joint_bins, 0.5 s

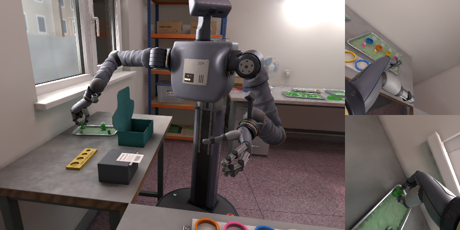R joints 100 98 -125 123 -143 72 -102, 359 -518 71, -19 -12 -97, 74 -67 -6, 6, tips 15 31 124, 16 60 125, 7 45 63, -10 42 56, -22 42 51. L joints -8 24 6 129 22 -46 93, 530 256 191, 68 -68 -25, -68 -72 11, 96, tips 15 12 123, 21 -106 124, 4 -106 125, -13 -107 122, -28 -104 102. Torso joints 678. Base. Camera 1069 425 467, -83 -47 -30, -50 87 2

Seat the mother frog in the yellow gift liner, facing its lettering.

120 42 141 83 199 173 207 0 128 128 128 128 128 128 128 128 128 128 128 128 128 128 128 129 129 128 129 128 127 129 255 128 128 128 128 128 128 128 128 128 128 128 128 128 128 128 126 128 128 128
